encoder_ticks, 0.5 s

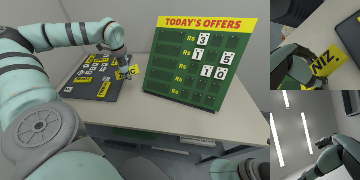R joints 10 11 -36 131 -134 -68 -128, 289 -112 315, 15 44 89, 5 -90 44, 81, tips 13 -10 103, 18 89 104, 3 90 105. L joints 93 104 -83 119 -94 85 53, 421 377 140, 49 28 -83, 51 68 52, 43, tips 12 -12 104, 18 -67 105, 3 -68 105. Torso joints 213. Base. Head 39 42. Camera 140 54 482, 46 47 -75, 62 -78 -10
2164,2175,1641,3544,524,1273,593,81,13,-10,103,18,89,104,3,90,105,3103,3232,1104,3400,984,3012,2657,43,12,-12,104,18,-67,105,3,-68,105,213,0,0,2048,2491,2526

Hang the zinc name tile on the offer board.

2164,2175,1640,3543,523,1272,594,81,13,-10,103,18,89,104,3,90,105,3201,2992,1071,3443,774,3066,2674,28,14,-32,101,18,-53,104,3,-60,103,214,0,0,2048,2491,2526
